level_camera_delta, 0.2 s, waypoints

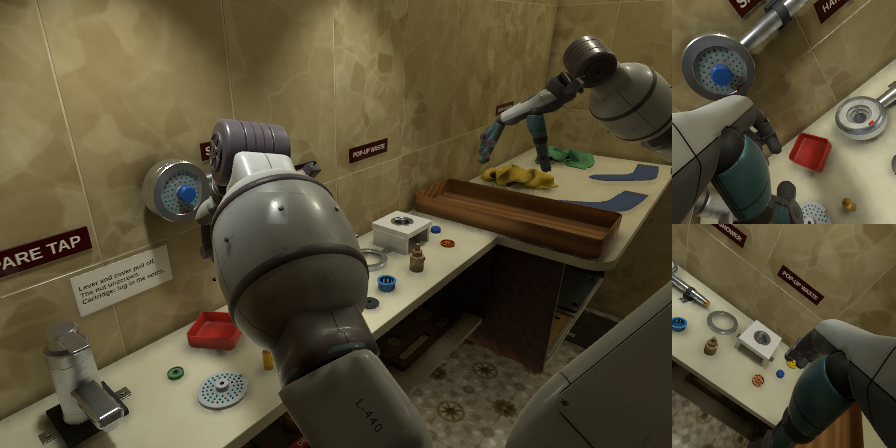R 419 284 1030, 0 100 0, -80 0 60, 119, tips 21 -14 152, 30 130 154, 6 130 155. L -178 357 634, -3 100 -3, 67 0 -74, 26, tips 24 -25 133, 25 -89 135, 8 -54 93. Camera 1348, -1 39 92, 100 2 0

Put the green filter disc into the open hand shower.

R500500500 L475529495499506501498t500499500i500501500m500500500
